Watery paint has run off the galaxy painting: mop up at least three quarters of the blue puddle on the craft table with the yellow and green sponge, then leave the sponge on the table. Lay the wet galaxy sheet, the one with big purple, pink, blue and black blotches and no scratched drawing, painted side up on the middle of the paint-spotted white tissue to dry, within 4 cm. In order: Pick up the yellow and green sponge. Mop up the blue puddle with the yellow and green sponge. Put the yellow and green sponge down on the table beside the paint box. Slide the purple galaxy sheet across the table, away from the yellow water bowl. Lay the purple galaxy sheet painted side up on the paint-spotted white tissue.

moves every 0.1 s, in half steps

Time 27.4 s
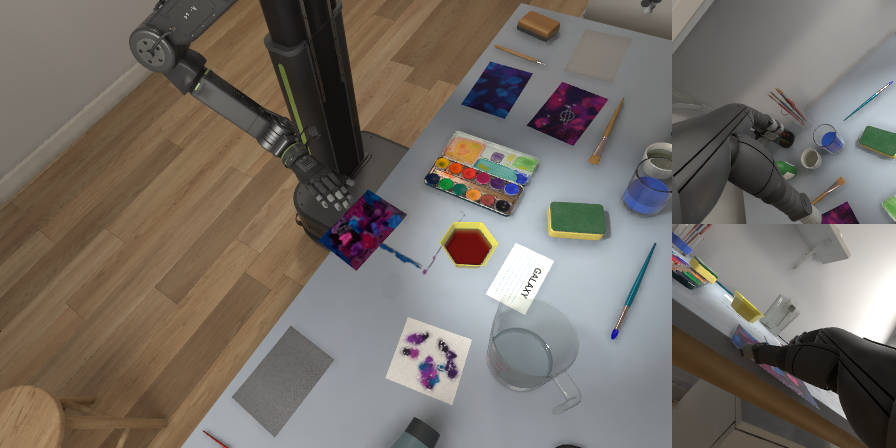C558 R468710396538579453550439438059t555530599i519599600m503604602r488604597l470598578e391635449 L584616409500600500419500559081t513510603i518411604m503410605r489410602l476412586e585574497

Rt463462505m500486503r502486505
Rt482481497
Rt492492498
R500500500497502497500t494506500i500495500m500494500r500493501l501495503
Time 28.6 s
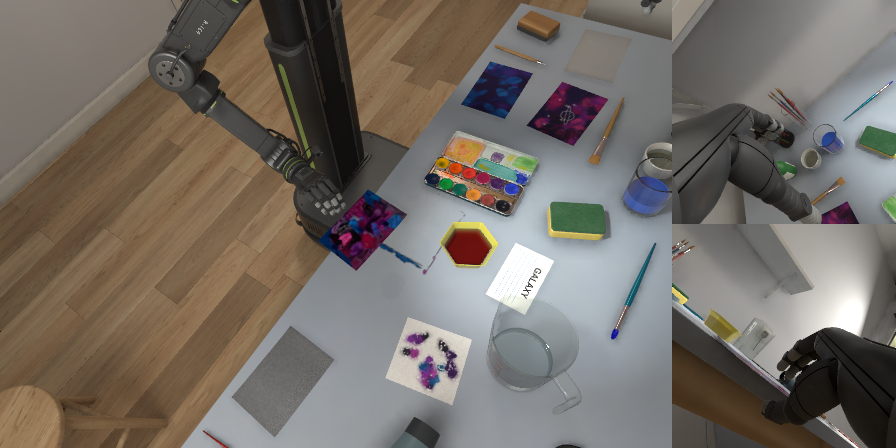C558 R468711391552555435534417457032t513519605i518563606m504562605r490563602l477568592e398645443 L584616409500600500419500559081t513510603i518411604m503410605r489410602l476412586e585574497

R526504465476500481500t500502500i500495500m500496500r500496500l500495500
R525502470482500485500t500504499l500496500
Rt500501500m500498500
hold
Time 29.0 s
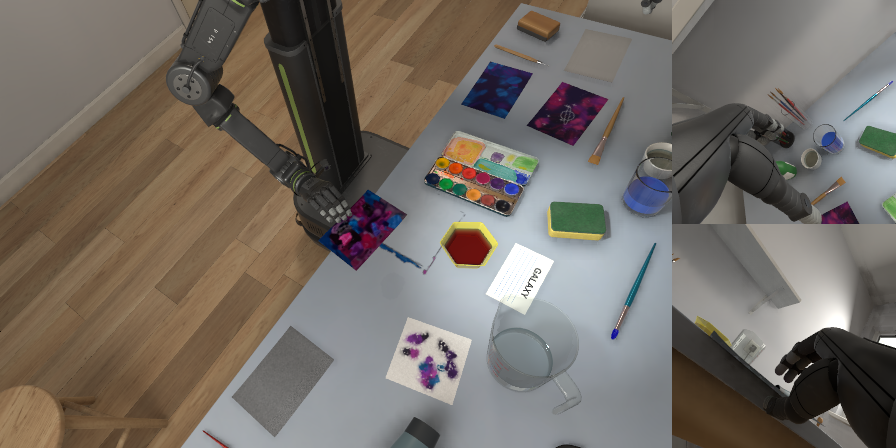C558 R472711385557543430527410466024t513522604i518559606m504559605r490559602l476560592e404652440 L584616409500600500419500559081t513510603i518411604m503410605r489410602l476412586e585574497

Rt500499500
hold
hold
hold
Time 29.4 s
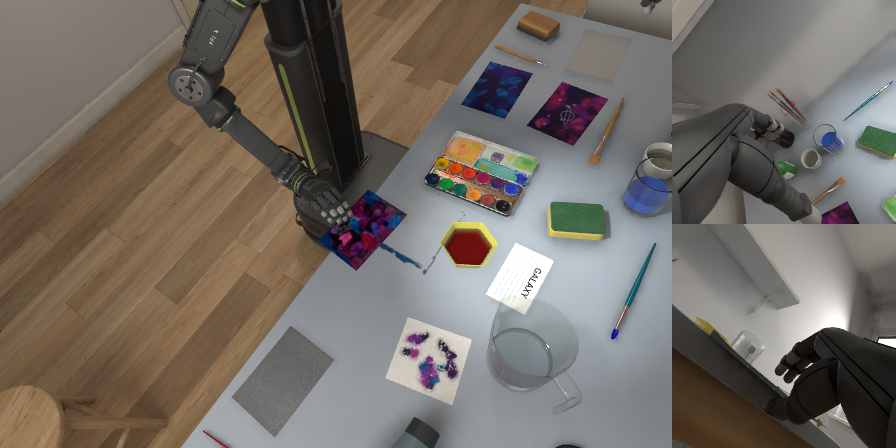C558 R473711385557542429526409467025t513521604i518558605m504558605r490559602l476560592e404652439 L584616409500600500419500559081t513510603i518411604m503410605r489410602l476412586e585574497

Rt500505500i500494500m500495500r500495500l500495500
R501498502
Ri500494500m500495500r500495500l500495500
Rt500504500i500494500m500495500r500495500l501494500
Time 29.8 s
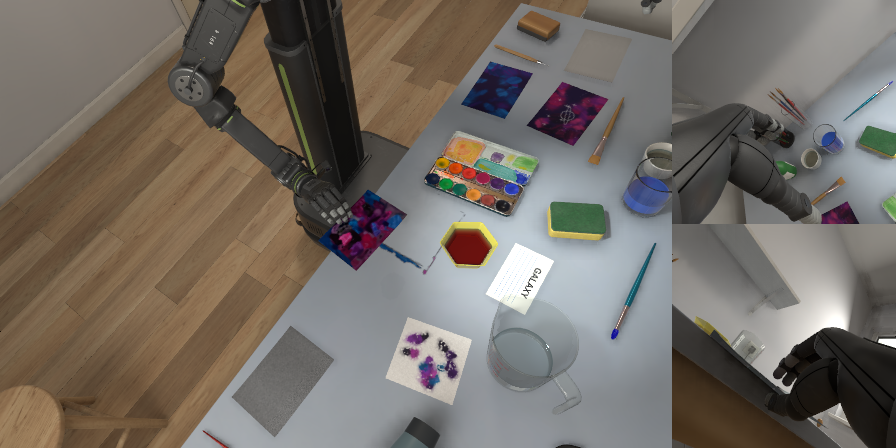C558 R473711385557542429526409467016t513525604i518553606m504554605r490555602l476556592e404652439 L584616409500600500419500559081t513510603i518411604m503410605r489410602l476412586e585574497

R500498500t500504500i500494500m500495500r500495500l501494500
Rt500504500i500494500m500495500r500495500l500494500
Rt500504500i500493500m500494500r500495500l500494500
Rt500504500i500494500m500495500r500495500l500494500
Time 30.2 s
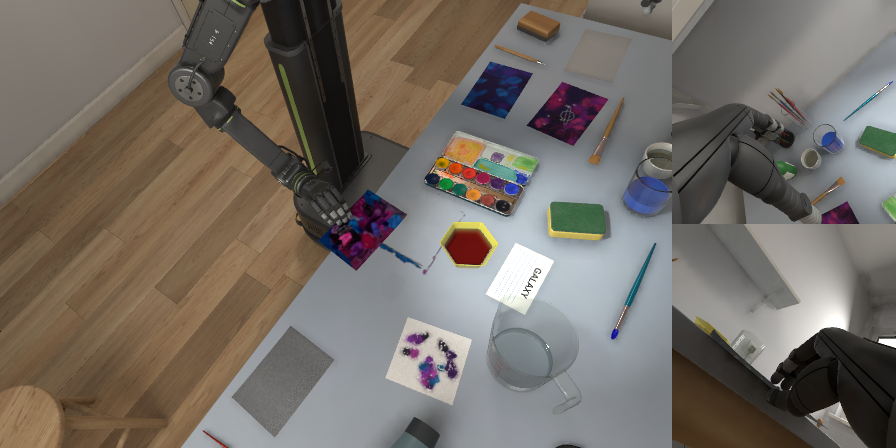C558 R473711385557542429526409467006t513529604i518547606m504548606r490549602l477549592e404652439 L584616409500600500419500559081t513510603i518411604m503410605r489410602l476412586e585574497

Rt500505500m500494500r500495500
Rt500503500r500495500
Rt500505498i500495498m500499499r500493500l500495500
Rt501511495i499492497m500498497
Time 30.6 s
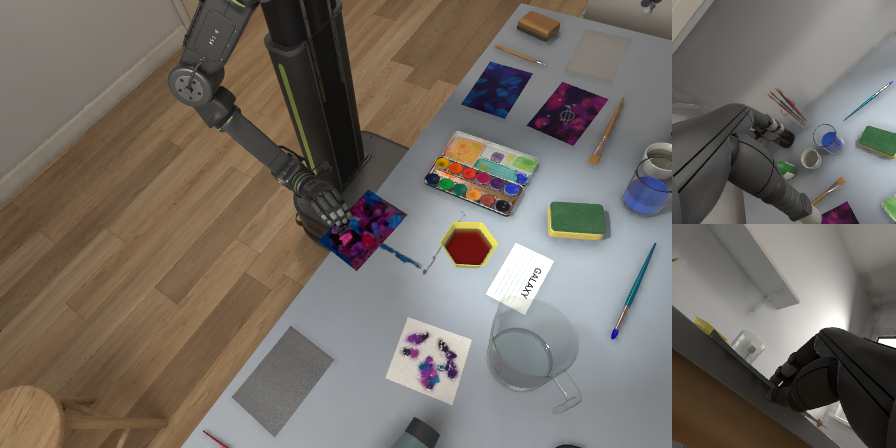C558 R473711385557542429526409467000t513531605i518543606m504544606r490542603l477543592e404652439 L584616409500600500419500559081t513510603i518411604m503410605r489410602l476412586e585574497

Rt502516493i499491496m500497497
Rt502515494i499492497r500496498
Rm500498500
Rr501495498
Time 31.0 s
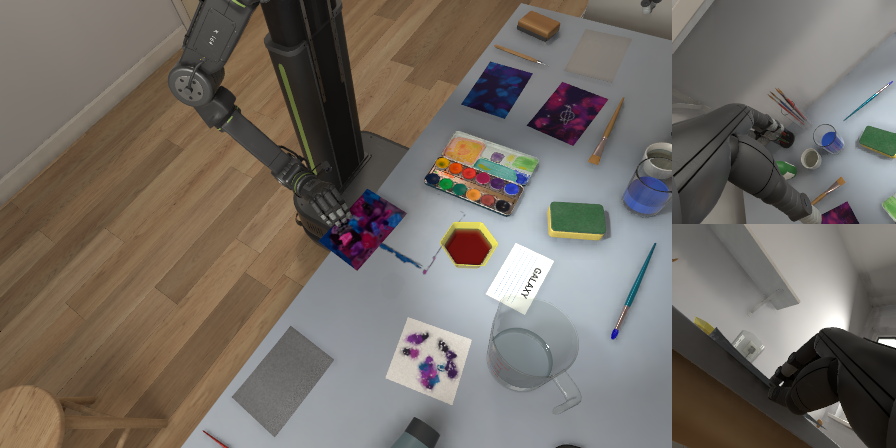C558 R473711385557542429526409467000t513532604i518542606m503543604r489541603l477540592e404652439 L584616409500600500419500559081t513510603i518411604m503410605r489410602l476412586e585574497

Ri499491497
hold
hold
hold
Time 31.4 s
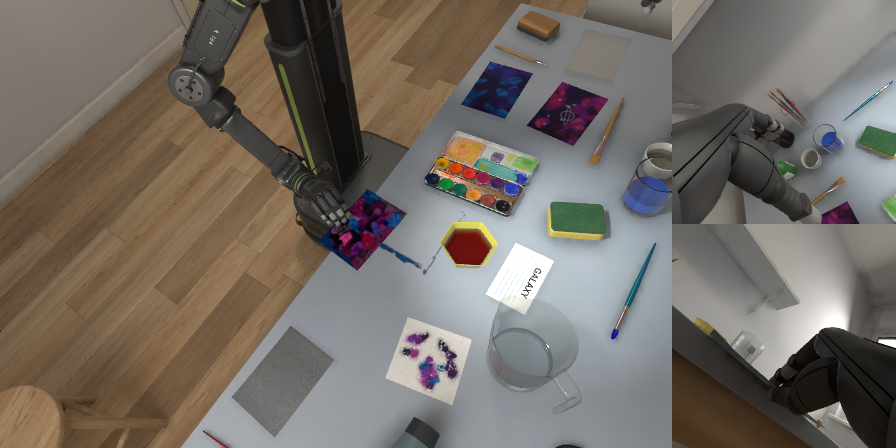C558 R473711385557542429526409467000t513531604i518541605m503542605r489540603l477540592e404652439 L584616409500600500419500559081t513510603i518411604m503410605r489410602l476412586e585574497

hold
hold
R501474502501500502500e484484508
R502444499501498504500e467466508
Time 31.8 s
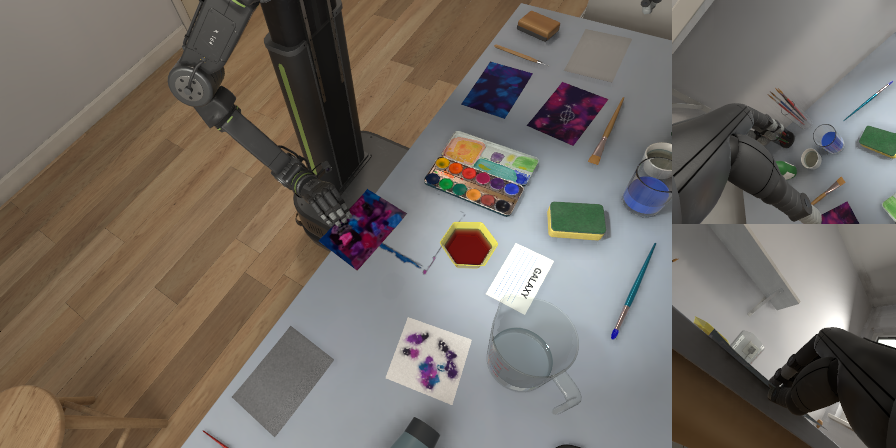C558 R473710385557542429527409467000t513531604i518541605m503542605r489540603l477540592e404652440 L584616409500600500419500559081t513510603i518411604m503410605r489410602l476412586e585574497

R507410485501498508500i499494498m500500499r501495497
R515388465500496511500
R529382438500496511500t501515494m500499499
R540388417500494511500i499493497
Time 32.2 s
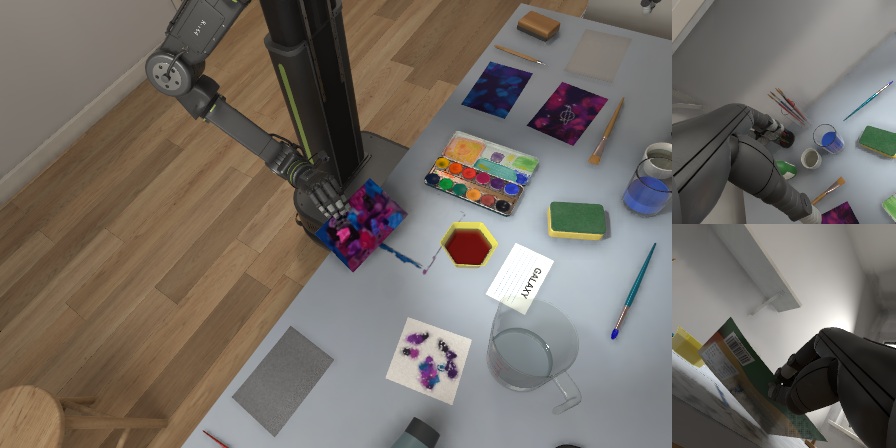C558 R474696380555546430532411467000t513533604i518542605m503542604r489538602l477540592e396643438 L584616409500600500419500559081t513510603i518411604m503410605r489410602l476412586e585574497

R551408396500494511500e492478450
R557432383500494511500t501513495i499491496r501498499
R559456372498496511500
R561478365499496513500
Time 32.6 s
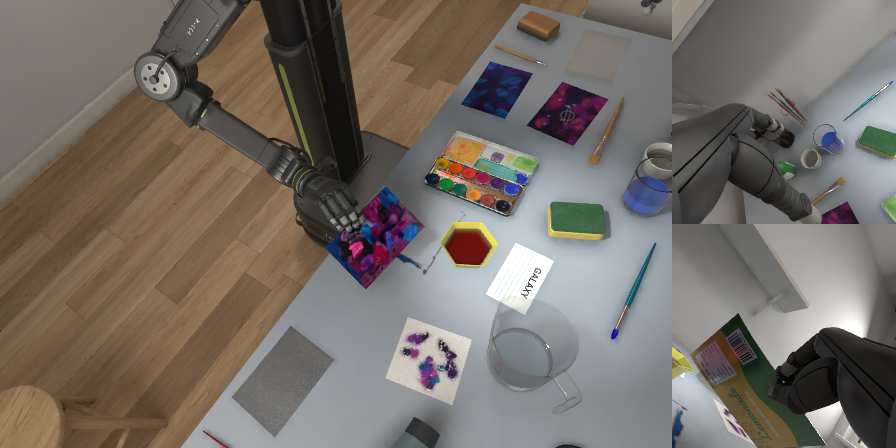C558 R482685365555549432537413467000t513534603i519543606m503541604r490538602l477540592e396641429 L584616409500600500419500559081t513510603i518411604m503410605r489410602l476412586e585574497

R562490360499496513500
R563496358500496513500
R563498358500496513500e571524404
R562502360500498513500t500512496i498490496e577518403
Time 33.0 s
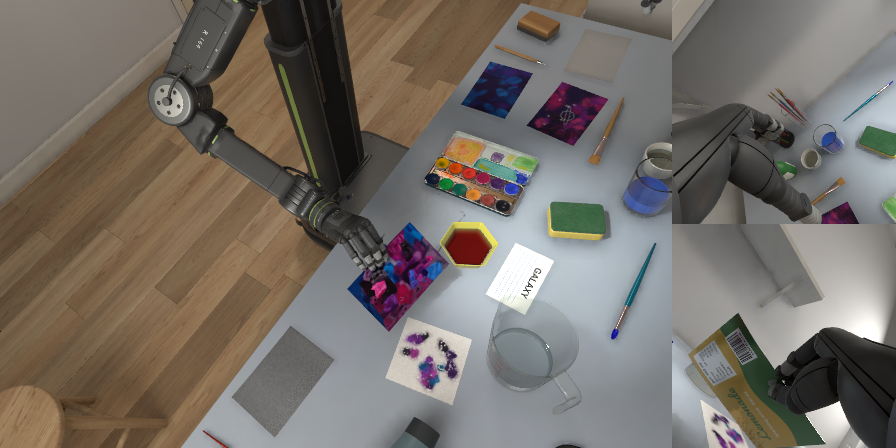C558 R491684344553552433544416469000t514534603i519543606m503542604r490538602l477540592e405644414 L584616409500600500419500559081t513510603i518411604m503410605r489410602l476412586e585574497

R557514366500498513500e586514404
R553530378500498511500
R540546405501500508500
R526556433
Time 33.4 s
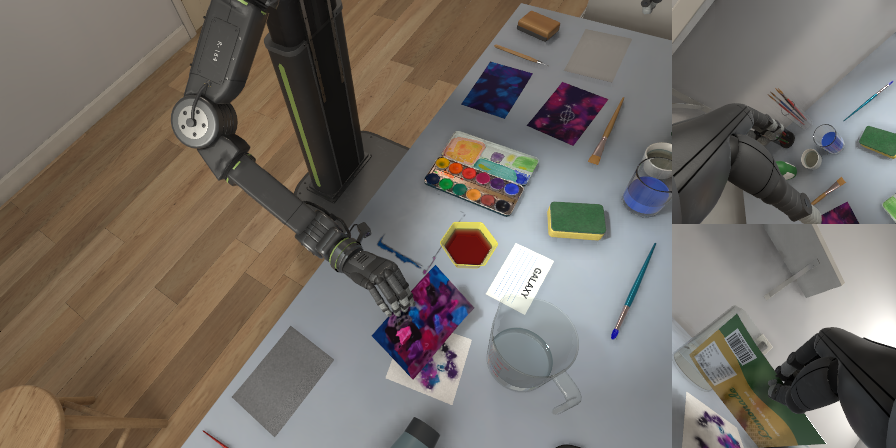C558 R501688322551556435550419470000t514533604i519543606m503542604r490538602l477540592e419646400 L584616409500600500419500559081t513510603i518411604m503410605r489410602l476412586e585574497

R512556464
R506548483t499512495m500498499
R502532495
hold
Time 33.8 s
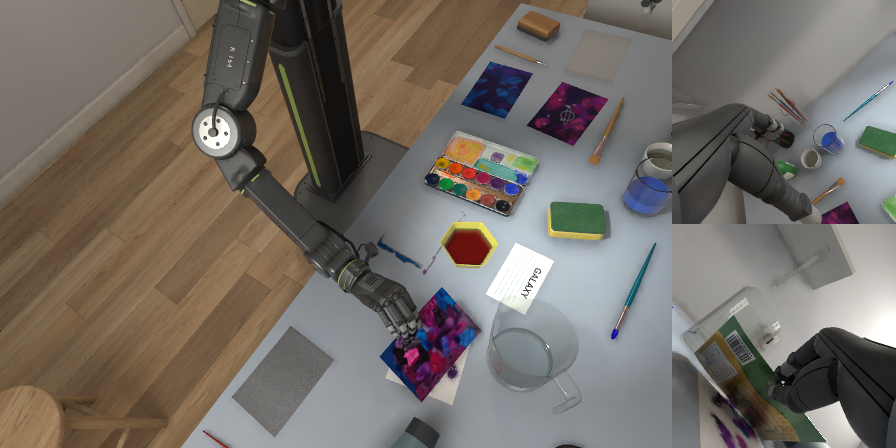C558 R503696317550556434550419469000t513533604i519542606m503541604r490538602l477540592e427648397 L584616409500600500419500559081t513510603i518411604m503410605r489410602l476412586e585574497

hold
hold
hold
hold
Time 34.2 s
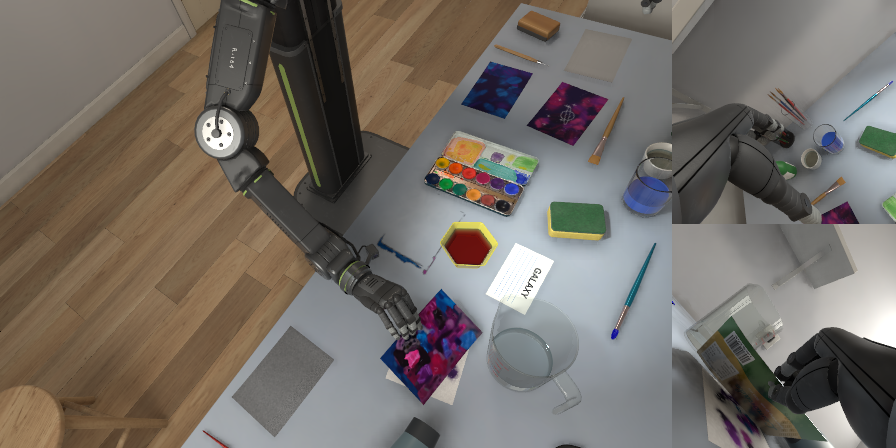C558 R503697317550556434551419469000t513533604i519542606m503541604r490538602l477540592e427649396 L584616409500600500419500559081t513510603i518411604m503410605r489410602l476412586e585574497

R498500501514502503500t500509497i498493497r500498499
R498502501527504505500t500503499i499498499m500499500r500499500
R496504501539506507500t500499500i500501500m500501500r500501500
R496506501544508509500t500499500i501501500m500502500r500502500l500502500
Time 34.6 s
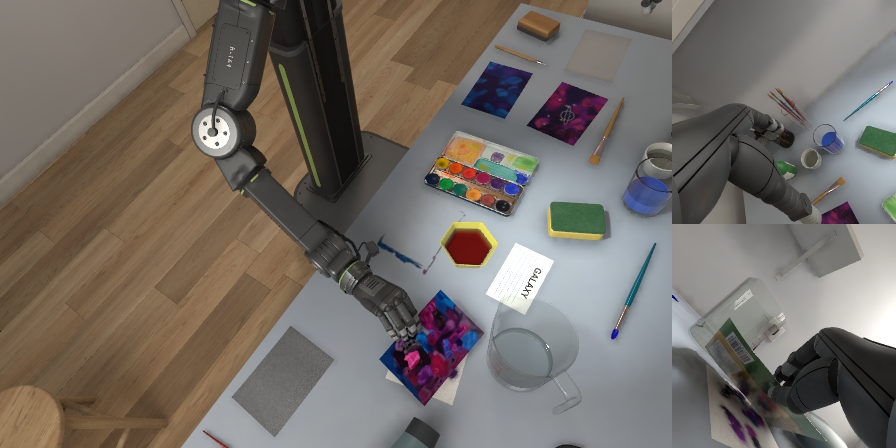C558 R503698317548564440551424460000t513532604i518543606m503541604r489538602l477540592e426648396 L584616409500600500419500559081t513510603i518411604m503410605r489410602l476412586e585574497

R498510501545508513500t500499500i501502500m500503500r500503500l500503500
R504508500544504516500t500498500i501502500m500503500r500503500l499504500
R507510502540500522500t500495500i500508500m500507501r500505500l500507500e568592580
R501518504538498527500t500487500i499513500m500512501r500520500l500517500e589596580
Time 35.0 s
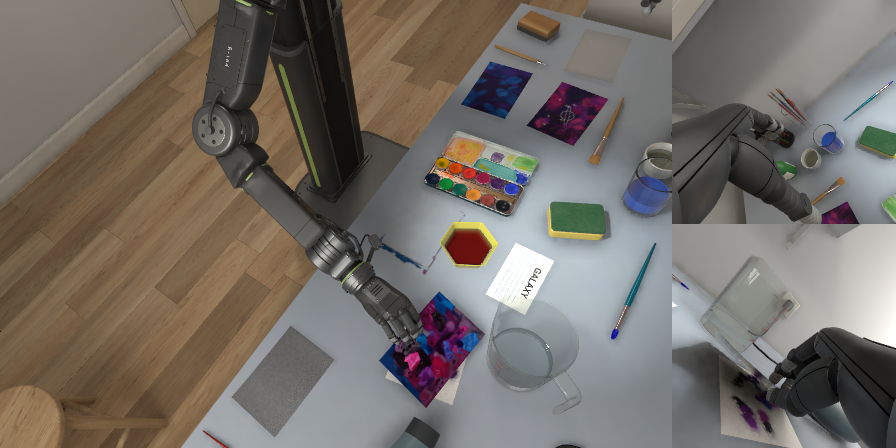C558 R504700316540580456555440442004t513529604i519546606m503545604r489542602l476544592e427652401 L584616409500600500419500559081t513510603i518411604m503410605r489410602l476412586e585574497

R492528507538500533500t499485500i499516500m500514501r500520500l500517500e589574557
R486532507538502533500t499490500i499511500m500512501l500512500
R484526508532504529500t500497500l501508500
R481518511523502523500t500501500e526510501
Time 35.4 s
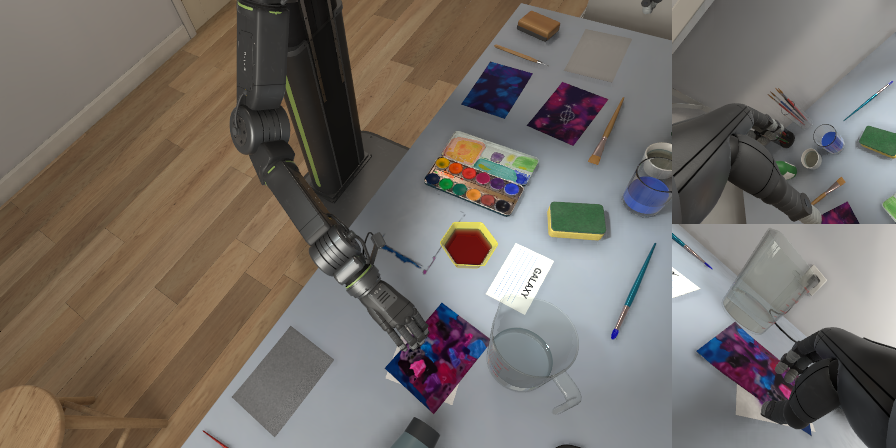C558 R503704318528591471563459434031t512516604i518561606m503559605r489561602l476560592e438661408 L585616409500600500419500559081t513510603i518411604m503410605r489410602l476412586e585574497

R479510518517502517500e514510510
R477500523513500512500e508512516
R475490526510500509500e506512521
R474478527507500508500e503514526
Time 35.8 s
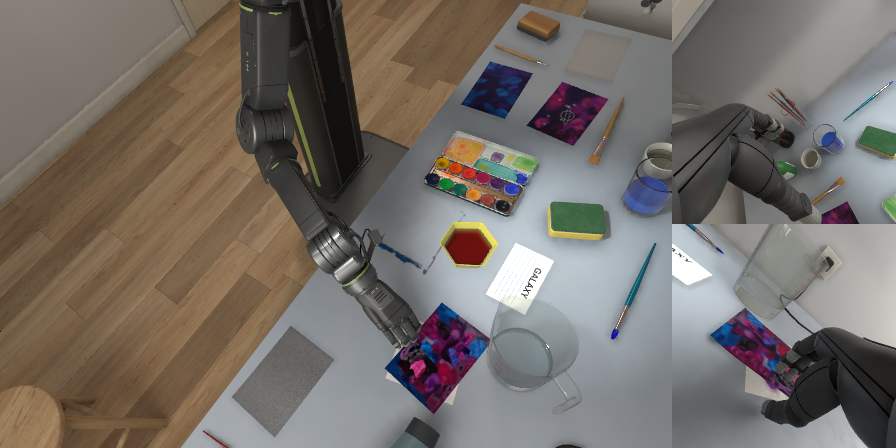C558 R498706321519596480566473430031t513517604i518561606m503561605r489562602l477563592e439663410 L584616409500600500419500559081t513510603i518411604m503410605r489410602l476412586e585574497

R467450531
R463422537e481510535
R457404539e481510537
R458400541
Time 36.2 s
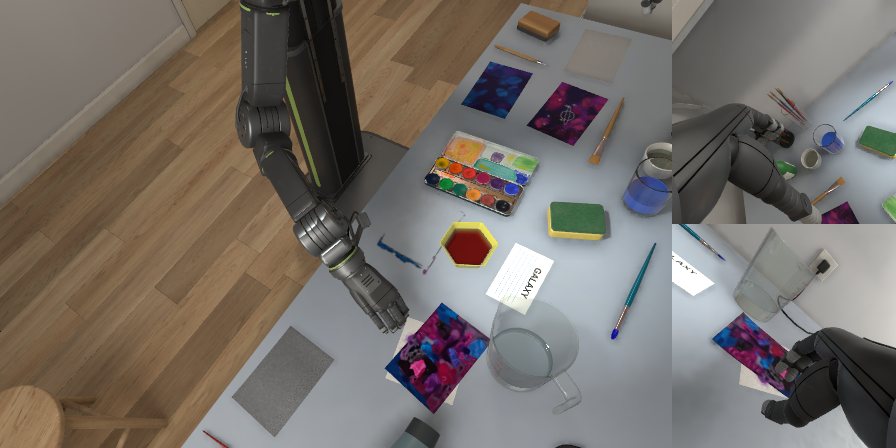C558 R493697326517597482566475429031t513517604i518561606m503561605r489562602l477563592e437665416 L584616409500600500419500559081t513510603i518411604m503410605r489410602l476412586e585574497

R464412535
R472430527e490502514
R483456519e499502509
Re504502505
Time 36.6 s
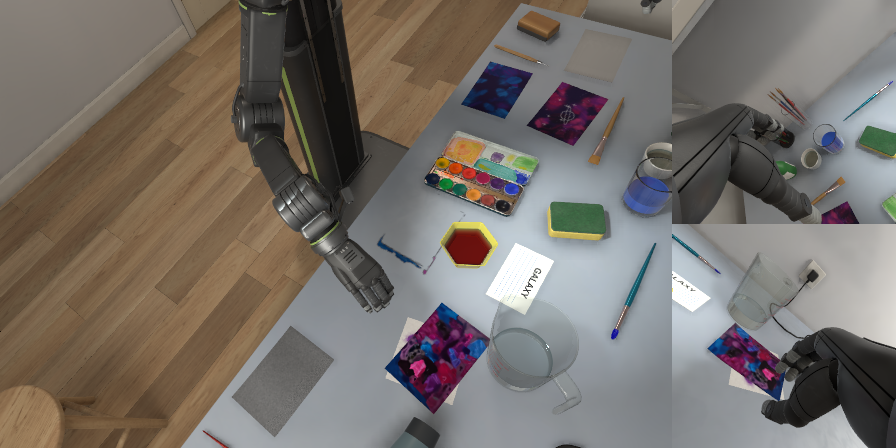C558 R489686330517597482566475429031t513517604i518561606m503561605r489562602l477563592e435665419 L584616409500600500419500559081t513510603i518411604m503410605r489410602l476412586e585574497

hold
hold
hold
hold
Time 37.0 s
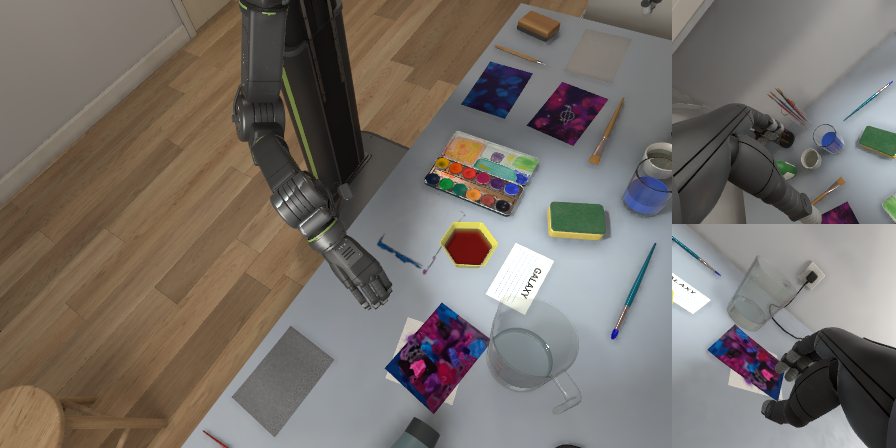C558 R488684331517597482566476429031t513517604i518561606m503561605r489562602l477563592e435666420 L584616409500600500419500559081t513510603i518411604m503410605r489410602l476412586e585574497

hold
hold
hold
hold
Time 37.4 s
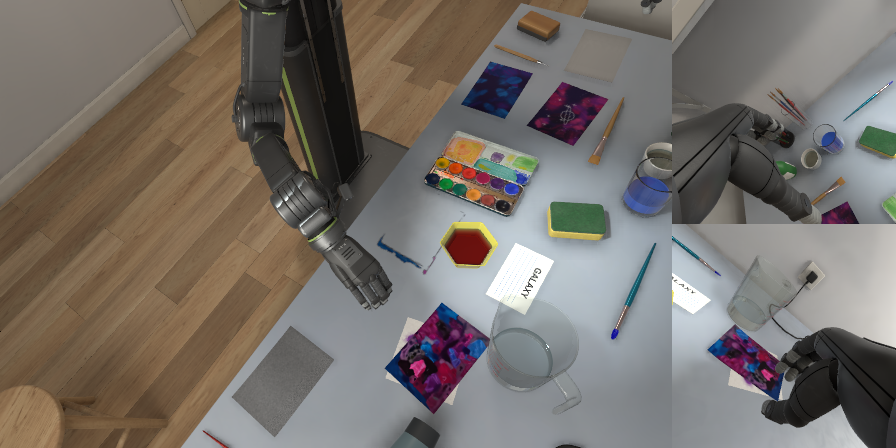C558 R488684331517597482566476429031t513517604i518561606m503561605r489562602l477563592e435666419 L584616409500600500419500559081t513510603i518411604m503410605r489410602l476412586e585574497

hold
hold
hold
hold
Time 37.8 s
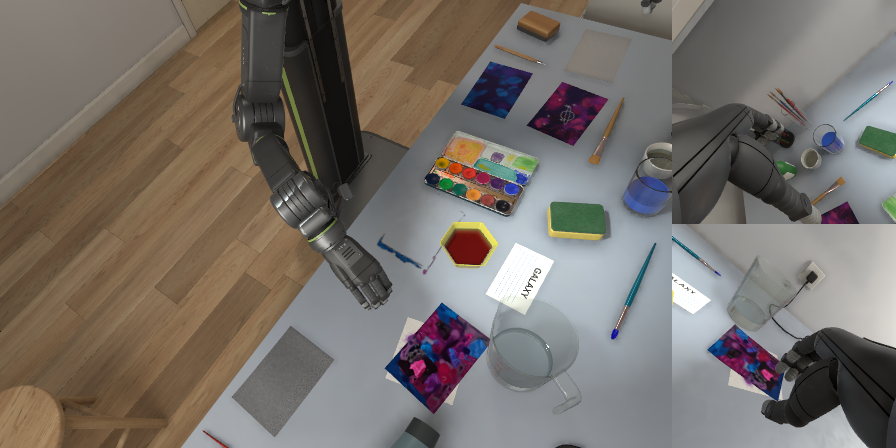C558 R488684331517597482566476429031t513517604i518561606m503561605r489562602l477563592e435666419 L584616409500600500419500559081t513510603i518411604m503410605r489410602l476412586e585574497

hold
hold
hold
hold
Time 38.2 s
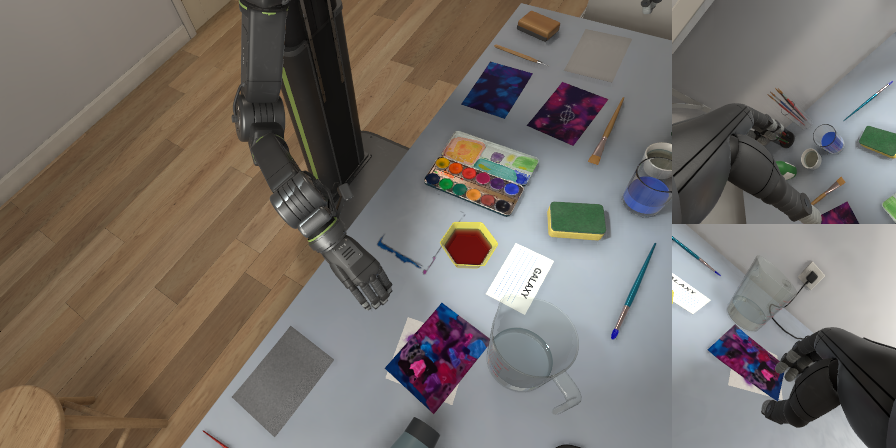C558 R488684331517597482566476429031t513517604i518561606m503561605r489562602l477563592e435666419 L584616409500600500419500559081t513510603i518411604m503410605r489410602l476412586e585574497

done
